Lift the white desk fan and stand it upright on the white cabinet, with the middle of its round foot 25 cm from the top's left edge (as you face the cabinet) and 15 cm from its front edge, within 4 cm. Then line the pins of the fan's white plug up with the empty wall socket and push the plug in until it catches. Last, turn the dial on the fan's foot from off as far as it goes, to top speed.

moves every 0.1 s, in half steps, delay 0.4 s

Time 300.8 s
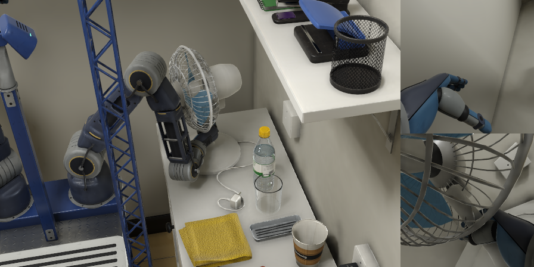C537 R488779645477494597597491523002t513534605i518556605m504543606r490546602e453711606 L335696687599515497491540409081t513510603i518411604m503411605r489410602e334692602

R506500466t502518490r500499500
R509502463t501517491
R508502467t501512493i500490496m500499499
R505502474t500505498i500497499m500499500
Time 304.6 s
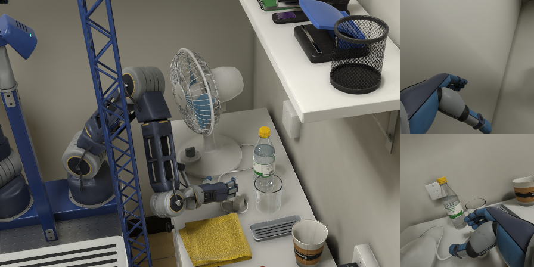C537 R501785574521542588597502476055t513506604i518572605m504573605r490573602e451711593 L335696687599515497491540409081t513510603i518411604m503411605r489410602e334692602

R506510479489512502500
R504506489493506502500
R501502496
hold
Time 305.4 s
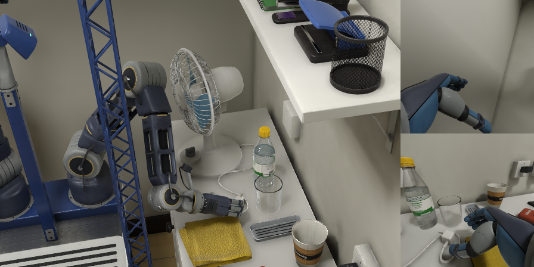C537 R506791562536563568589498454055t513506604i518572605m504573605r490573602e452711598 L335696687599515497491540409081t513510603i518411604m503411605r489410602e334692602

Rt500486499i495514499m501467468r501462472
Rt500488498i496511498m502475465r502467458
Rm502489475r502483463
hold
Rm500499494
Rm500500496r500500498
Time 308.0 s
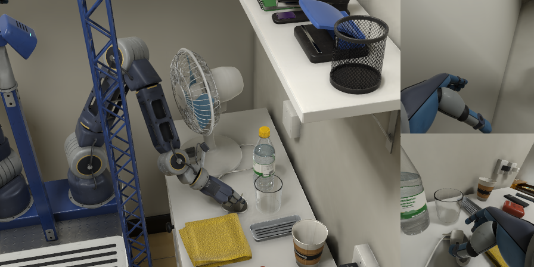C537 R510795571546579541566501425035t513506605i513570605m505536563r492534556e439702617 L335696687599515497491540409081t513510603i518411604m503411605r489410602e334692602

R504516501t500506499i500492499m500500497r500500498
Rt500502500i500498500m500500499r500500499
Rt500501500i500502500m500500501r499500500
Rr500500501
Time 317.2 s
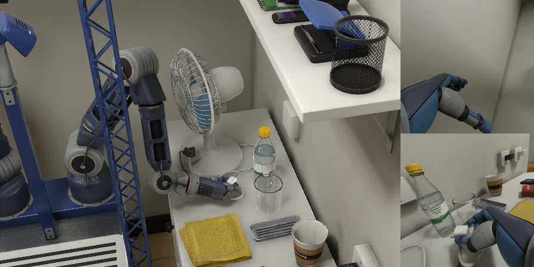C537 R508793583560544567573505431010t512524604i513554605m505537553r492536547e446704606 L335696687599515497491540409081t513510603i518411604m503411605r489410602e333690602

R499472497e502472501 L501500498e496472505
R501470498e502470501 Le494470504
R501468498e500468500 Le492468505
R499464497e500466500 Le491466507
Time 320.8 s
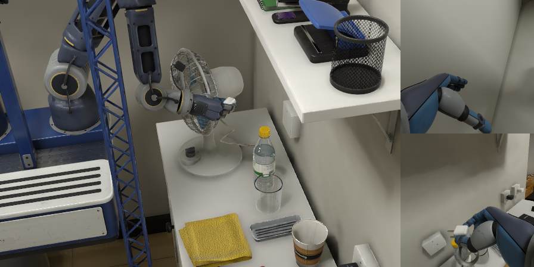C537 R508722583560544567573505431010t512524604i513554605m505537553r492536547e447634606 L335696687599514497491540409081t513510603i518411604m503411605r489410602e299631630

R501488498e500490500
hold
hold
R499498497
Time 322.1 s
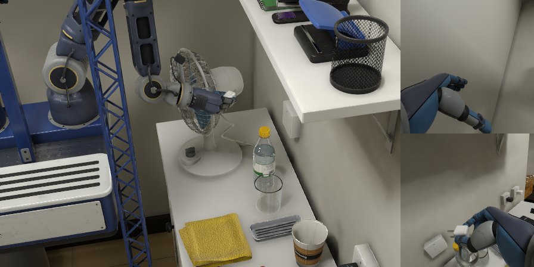C537 R508717582561545566571506430010t512524604i513554605m505537553r492536547e446628607 L335696687599515497491540409081t513510603i518411604m503411605r489410602e296629633

R523490485496532522500
R524490487496532522500
R522490491498532523500
R519490494502530524500
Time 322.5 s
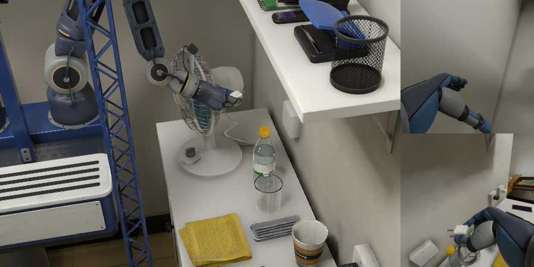C537 R513716580565555553556512418010t514524604i513554605m505537553r492537547e437623612 L335696687599515497491540409081t513510603i518411604m503411605r489410602e296629633

R514490503508530524500
R510490508513530524500
R504492512518526521500
R500492517520524520500t502529487
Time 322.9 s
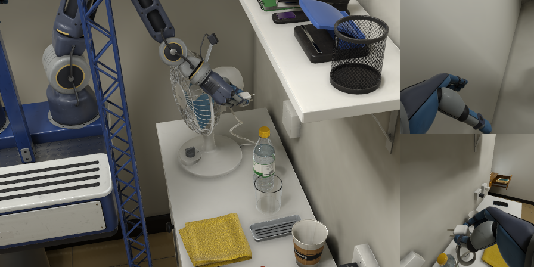C537 R518714577566566536533518407010t514524604i513554605m506537553r492537547e432622617 L335696687599515497491540409081t513510603i518411604m503411605r489410602e296629633

R498492523523524519500
R497494526525522518500
R494494528525522518500
R494494528527522519500
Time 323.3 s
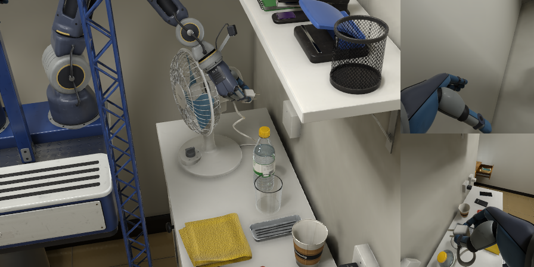C537 R519713580559575529506532405009t514524604i513554605m505537553r492537547e430620615 L335696687599515497491540409081t513510603i518411604m503411605r489410602e296629633

R494494528527522519500
R495494526525522518500
R495494526525522518500
R497496525527522519500
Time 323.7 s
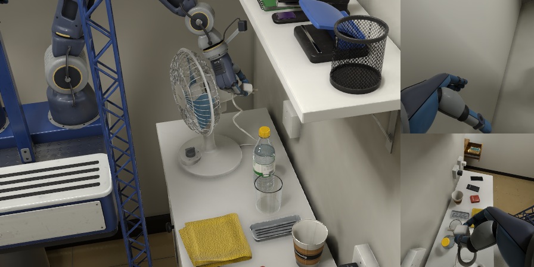C537 R519712585555577532487546412009t514524604i513554605m506537553r492537547e429620614 L335696687599515497491540409081t513510603i518411604m503411605r489410602e296629633

R498500527528522517500
R502506529526520516500
R510518529527518512500
R521532529527516508500
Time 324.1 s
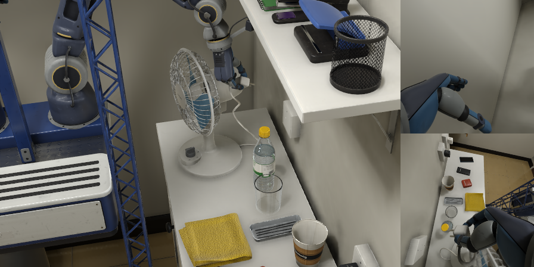C537 R517711592550577539464560428009t514524604i513554605m505537553r492537547e433622613 L335696687599515497491540409081t513510603i518411604m503411605r489410602e296629633

R529546530526514503500
R536556530523512500500
R539560527520508497500e551530483
R542562526519506494500
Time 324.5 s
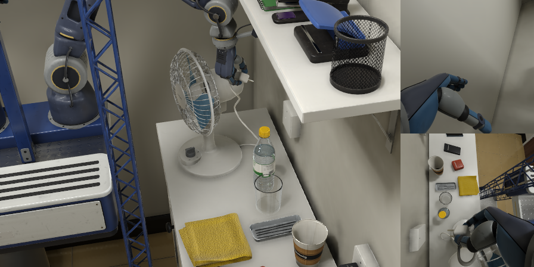C537 R519713600548574547448567448009t514524604i513554605m506537553r492537547e440625612 L335696687599515497491540409081t513510603i518411604m503411605r489410602e296629633

R542562524518506492500
R540564523518504492500
R537564522518506492500
R533562521516506491500
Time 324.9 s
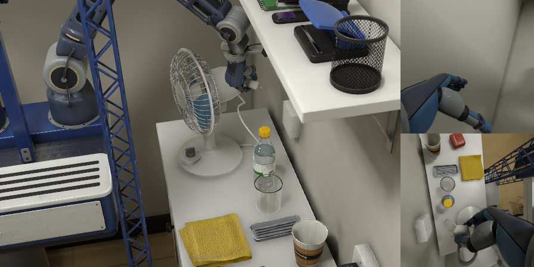C537 R526725607552565555444575464009t514524604i513554605m505537553r492537547e451631610 L335696687599515497491540409081t513510603i518411604m503411605r489410602e296629634

R522556515512506490500
R511550506510508491500t503530487i506470486
R500546504510508491500
R499546504509508488500
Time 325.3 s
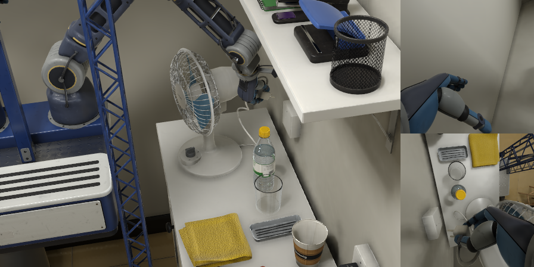C537 R535739613558555561447582476009t514524604i513554605m505537553r492537547e461640606 L335696687599515497491540409081t513510603i518411604m503411605r489410602e296629634

R496546500509508488500
R492546499509508488500e511524464
R490542498506508489500e511522470
R491536501505508491500e512522474
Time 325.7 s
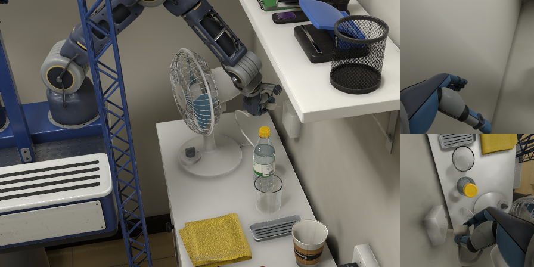C537 R538749615564547561452586485009t514524604i513554605m506537553r492537547e465644602 L335696687599515497491540409081t513510603i518411604m503411605r489410602e296629634

R494522498505504493500e508514484
Re502506494
R501498498500500500500
hold
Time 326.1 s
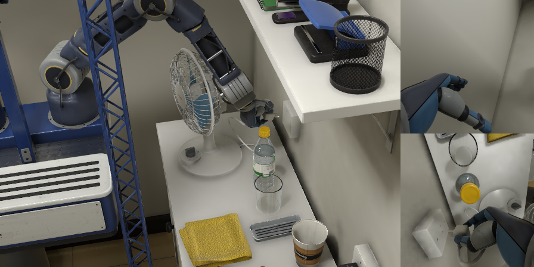C537 R536759615572537559459591493009t514524604i513554605m506537553r492537547e468650593 L335696687599515497491540409081t513510603i518411604m503411605r489410602e296629633

hold
R499500497
hold
hold
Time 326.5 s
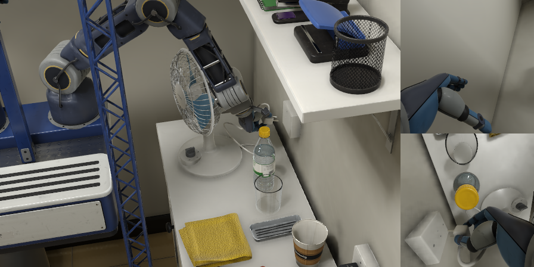C537 R536761615573535559461592495009t514524604i513554605m506537553r492537547e469651593 L335696687599515497491540409081t513510603i518411604m503411605r489410602e296629633

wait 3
R505500498500500496500
R510504497500500494500e505508493
R510506497501500492500e508510496
R511504500501498492500e507508498
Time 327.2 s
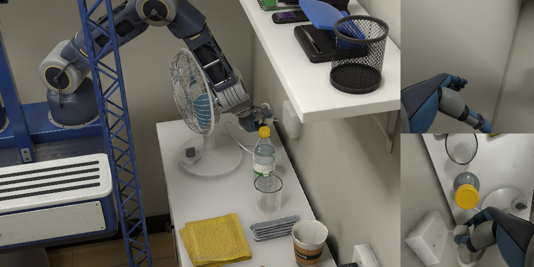C537 R536761615573535559461592494009t514524604i513554605m506537553r492537547e469651593 L335696687599515497491540409081t513510603i518411604m503411605r489410602e296629633

R511504500499500491500e507510498
R511504498500500489500e506510500
R510506497501500492500e508510503
R510504497501500492500e508510503
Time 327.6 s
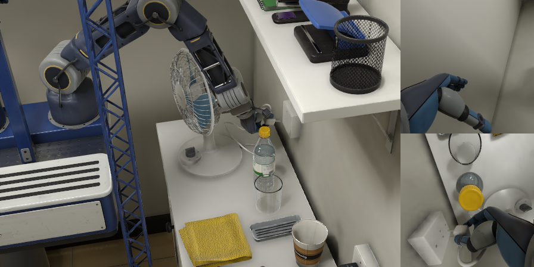C537 R538762615575531559465594494009t514524604i513554605m506537553r492537547e470653592 L335696687599515497491540409081t513510603i518411604m503411605r489410602e296629633

R507502498
hold
hold
hold
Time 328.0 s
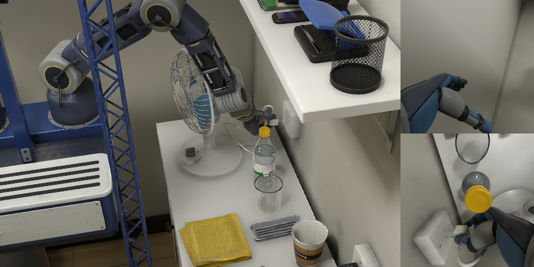C537 R540763615576526559471596494009t514524604i513554605m506537553r492537547e472655592 L335696687599515497491540409081t513510603i518411604m503411605r489410602e296629633

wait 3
R503498499498498499500
R504498500496498499500e504500518
R506498500e506500524
R506500502e505502521
R504502501e506504517
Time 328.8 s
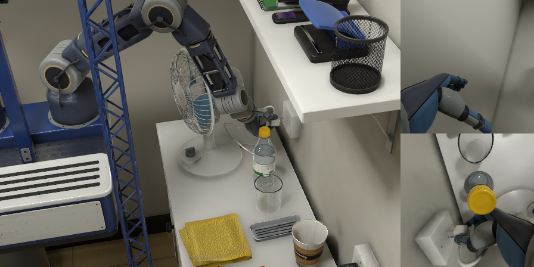C537 R541764615577525559473596494009t514524604i513554605m506537553r492537547e472655592 L335696687599515497491540409081t513510603i518411604m503411605r489410602e296629633

R503504503e506504517
R502504505e506504517
R503504503e506506517
R503502503
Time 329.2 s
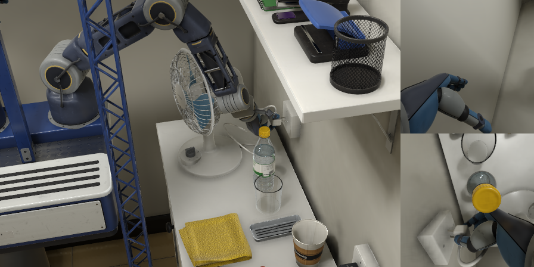C537 R542764616576526559474596493009t514524604i513554605m506537553r492537547e473655596 L335696687599515497491540409081t513510603i518411604m503411605r489410602e296629633

R502500501
R503498499
R504498500
R504500500
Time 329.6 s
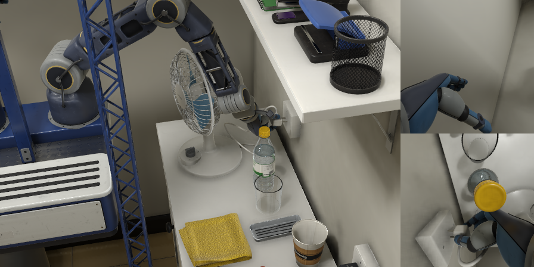C537 R543765617576526559473596493009t514524604i513554605m506537553r492537547e474657600 L335696687599515497491540409081t513510603i518411604m503411605r489410602e296629633

R504500500501500498500
hold
hold
R506500500500502496500
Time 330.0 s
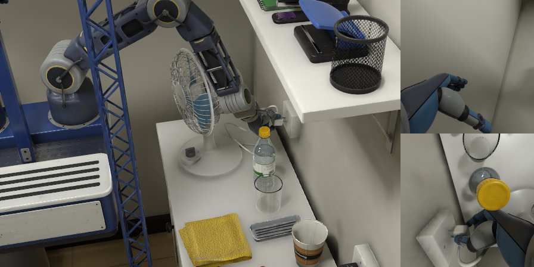C537 R544765617576526559473596492009t514524604i513554605m506537553r492537547e474657600 L335696687599515497491540409081t513510603i518411604m503411605r489410602e296629633

R509500499500504494500
R513500500500502494500
R516502504500500494500
R518500504503500492500
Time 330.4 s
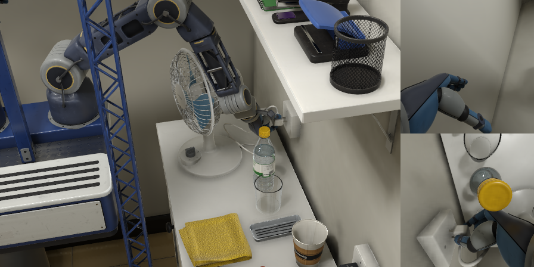C537 R544765617576525560474596493009t513524604i513554605m506537553r492537547e474657600 L335696687599515497491540409081t513510603i518411604m503411605r489410602e296629633

R518500504502500494500
R518500504501500496500
R519498507501500496500
R519498507
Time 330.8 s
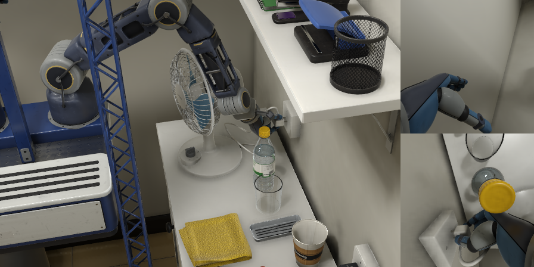C537 R545766617578521559479598493009t513524604i513554605m506537553r492537547e475659600 L335696687599515497491540409081t513510603i518411604m503411605r489410602e296629633

R521496508
R521496508
hold
hold
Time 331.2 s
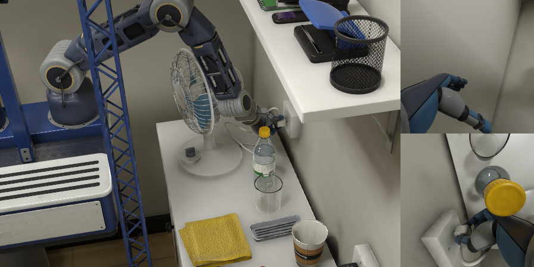C537 R547766617579519559481598494009t512525604i513555605m506537553r492537547e476660599 L335696687599515497491540409081t513510603i518411604m503411605r489410602e296629633

hold
R517498511
R516498514
R517498517
R519498518
R521498518
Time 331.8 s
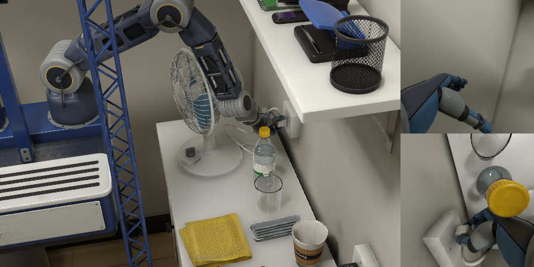C537 R547766617579518559481598494008t511525603i512555605m506537553r492537547e476660599 L335696687599514497491540409081t513510603i518411604m503411605r489410602e296629633

R523498517
R525498518
R525498518
hold
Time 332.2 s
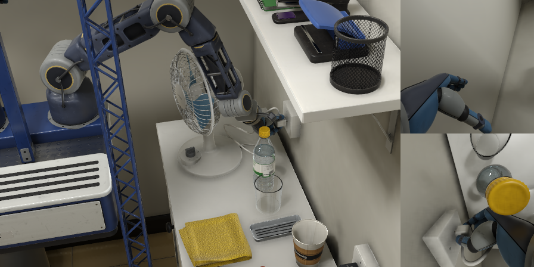C537 R547766617579518558481598494008t511525603i512555605m506537553r492537547e476660600 L335696687599514497491540409081t513510603i518411604m503411605r489410602e296629633

hold
hold
hold
R515498510
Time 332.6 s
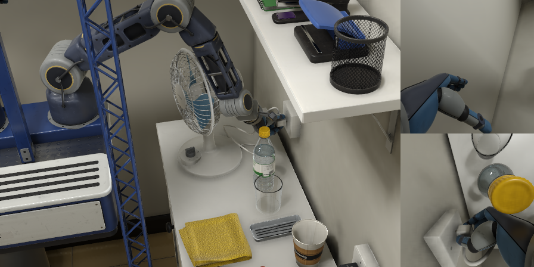C537 R548766618579518558481598494008t510525603i512555605m506537553r492537547e476660600 L335696687599514497491540409081t513510603i518411604m503411605r489410602e296629633

R507498505
R502498501500500500500
R497498497t505528488m500501500
R497498497t503520493i504478491m500500502r500499502
Rt502503499i501495498m500500504r500498505
Rt501490501i500508500m500500506r500499506
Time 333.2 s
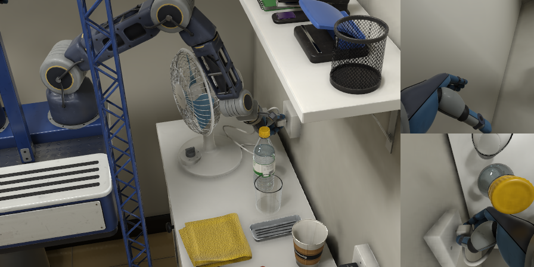C537 R548766618579518559482598494008t511525603i512555606m506537553r492537547e476660600 L335696687599515497491540409081t513510603i518411604m503411605r489410602e296629633

Rt501488501i500510500m500499504r500498506
Rt501488501i500511500m500500502r500499504
Rt500494500i500506500m500499504r500499503
Rt500499500i500501500
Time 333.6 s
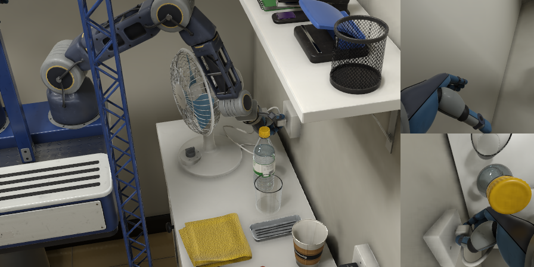C537 R547766618579518559482598494010t511524604i512555605m506537555r492535549e476660600 L335696687599515497491540409081t513510603i518411604m503411605r489410602e296629633

R497498497
R492498493502502505500
R485498490505502510500
R480498490507502511500
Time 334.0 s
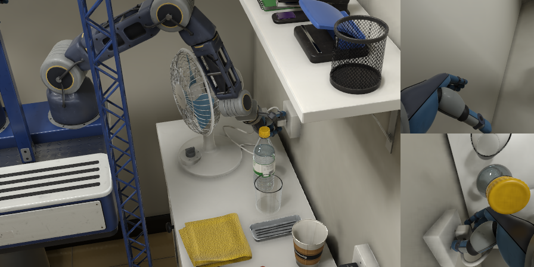C537 R547766617579518559482598494026t512513605i513567605m506536560r492534555e476660600 L335696687599515497491540409081t513510603i518411604m503411605r489410602e296629633

R477500494508502512500e496494499
R475500497510500512500e498494506
R474500501511498510500t500506500i500495500e498496506
R480500503509498505500
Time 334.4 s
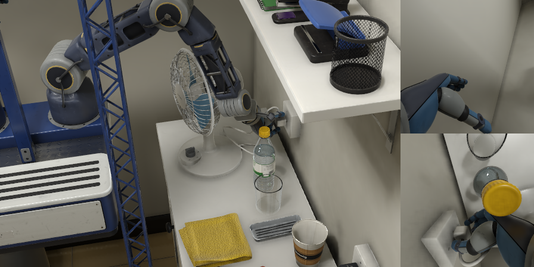C537 R545766616579521558477597496025t512513605i512565605m506536562r492534556e475658598 L335696687599515497491540409081t513510603i518411604m503411605r489410602e296629633

R489500507508498501500i500495500
R497498503t500505499i500495499
Rt501510498i501490498m500500498r500500498
Rt500503499i500497499m500501500r500500499
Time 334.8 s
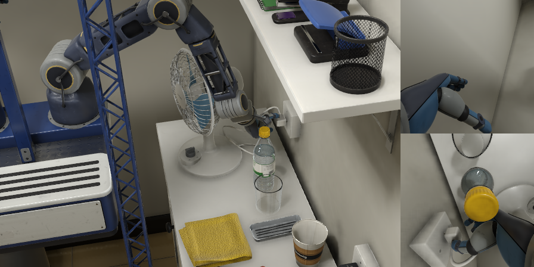C537 R540766616577523559470595503024t512514605i512565605m506536562r492534556e474657599 L335696687599515497491540409081t513510603i518411604m503411605r489410602e296629633

Rt501508498i501491498m500500499r500500499
Rt500501501i500499501m500500501r500500501
Ri500499501
Ri499500502
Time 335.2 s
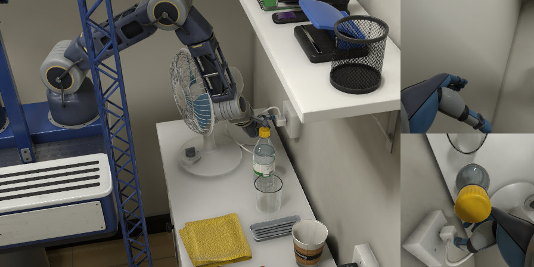C537 R539766617577521561469595506010t513524604i513555604m506536561r492534555e474658598 L335696687599515497491540409081t513510603i518411604m503411605r489410602e296629633

Rt499503501i500498501
Rt499504500i500496500
Rt500505500i501494500
Rt500506500i501494500
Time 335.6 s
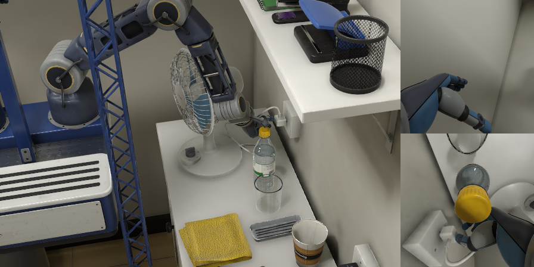C537 R539766617577521561469595506006t513526604i513553605m506536562r492534555e474658598 L335696687599515497491540409081t513510603i518411604m503411605r489410602e296629633

Ri501494500
Rt500505500i501494499
Rt500505500i501494499
Rt500506500i501495499
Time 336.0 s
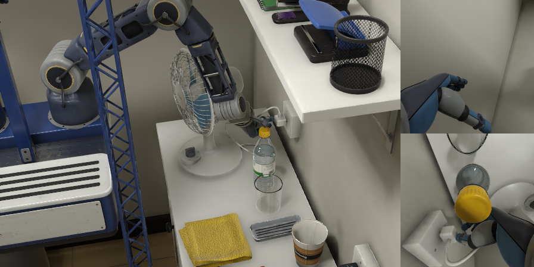C537 R539766617577521561469595506000t513530605i513549606m506536562r492534555e474658598 L335696687599515497491540409081t513510603i518411604m503411605r489410602e296629633

Rt500507500i500495499
Rt501509498i501494498
Rt502520493i503481492m500500499r500500498
Rt504531485i506472484m500500497
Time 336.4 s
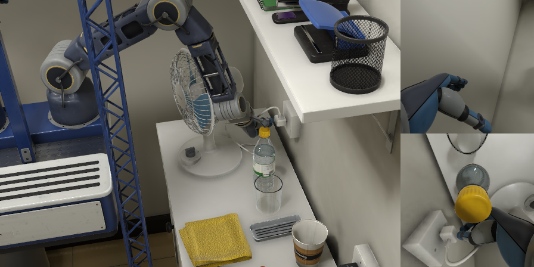C537 R539766617577521561469595506000t513534605i514544606m506536562r492534555e474658598 L335696687599515497491540409081t513510603i518411604m503411605r489410602e296629633

Rt505534482i507468480r500500497
Rt506535482m500500497
Ri506474482m500500497r500500498
Ri504483487m500500498r500500498
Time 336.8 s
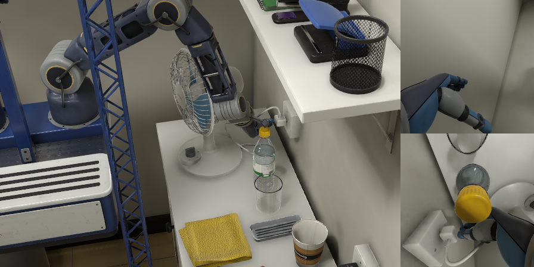C537 R539766617577521561469595506000t512536605i514542605m506536561r492534554e474658598 L335696687599515497491540409081t513510603i518411604m503411605r489410602e296629633

Rt510525486i503485489m500500498r500500498
Rm500500498r500500498
Rm500500498r500500498
Ri504484488m500500498r500500498
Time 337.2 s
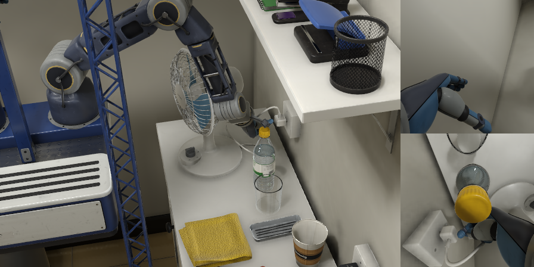C537 R539766617577521561469595506000t507546602i517527599m505539559r492534552e474658598 L335696687599515497491540409081t513510603i518411604m503411605r489410602e296629633

Rr500501498
Ri503488490m500499499
Rt510521488
Ri503489491r500501499
Ri502491492m500498500
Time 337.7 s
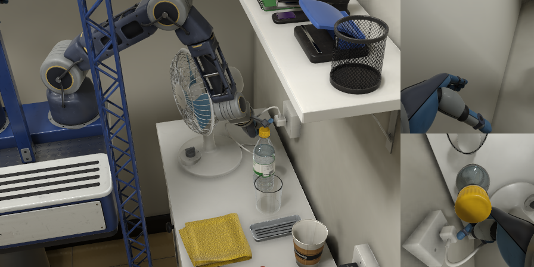C537 R539766617577521561469595506000t506549600i518524596m505543557r492535548e474658598 L335696687599515497491540409081t513510603i518411604m503411605r489410602e296629633

Rr500501499
Ri502491493
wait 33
R503498499
R506500500t508519489
R510500502
R510498502
R511498500
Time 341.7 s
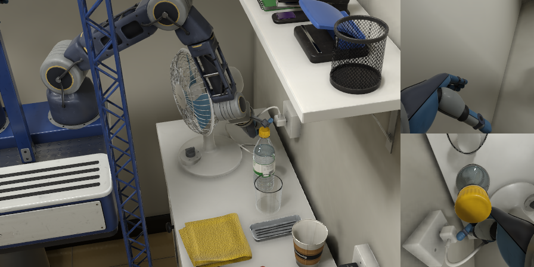C537 R539766617577521561469595506000t508551600i518522595m505543558r492536547e475658598 L335696687599515497491540409081t513510603i518411604m503411605r489410602e296629633

R511500500
R510502502
R510500502
R512500502
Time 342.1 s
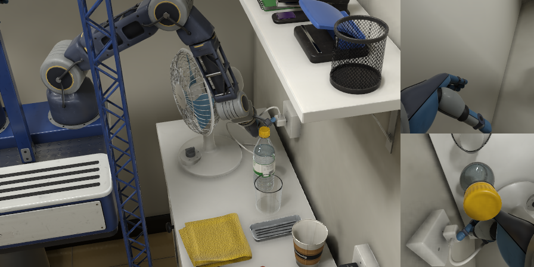C537 R541766618577521561469595506000t508551600i518522595m505543558r492536547e475659599 L335696687599515497491540409081t513510603i518411604m503411605r489410602e296629633

R512500502i502493494
R514500503
R516500504
R516500504i501494496
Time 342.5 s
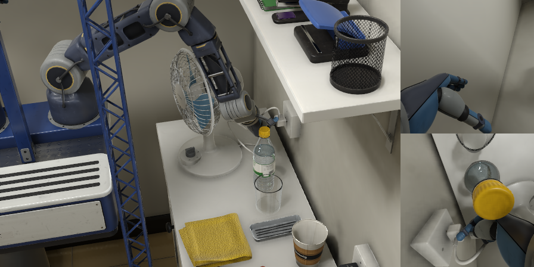C537 R543766618576521561469595505000t507551600i518521594m505543558r492536547e476660600 L335696687599515497491540409081t513510603i518411604m503411605r489410602e296629633

hold
hold
R508500501505500504500t509517490
R501500498509500510500i502493494
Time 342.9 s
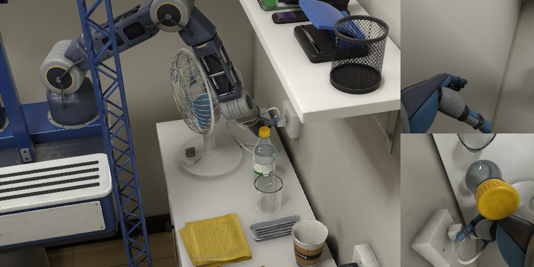C537 R543766618576522561469595505000t507552599i519520593m505544558r492536547e476660600 L335696687599515497491540409081t513510603i518411604m503411605r489410602e296629633

R493500495510500512500
R488500493510502512500
R484498492510502512500
R482496491510502512500t506517489i501494495m500498500
R486496493508504512500t504510495i500501501r500500502
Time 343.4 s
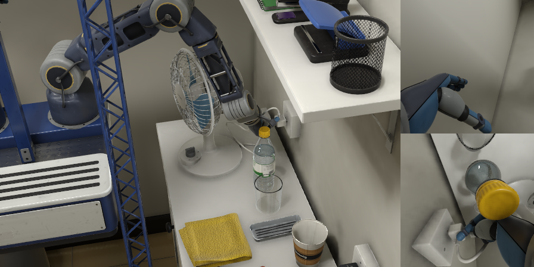C537 R543766618575523562465593509000t508552599i518521595m505544558r492536547e476660599 L335696687599515497491540409081t513510603i518411604m503411605r489410602e296629633

R491496497508510512500t504497501i497512507m500496503r500498505
R494496500512516515500t503481505i495526511m500494505r500499506
R493496502513522518500t503485504i496520509m501494504r500500506
R493498502512526519500t503479504i495526508r500499505
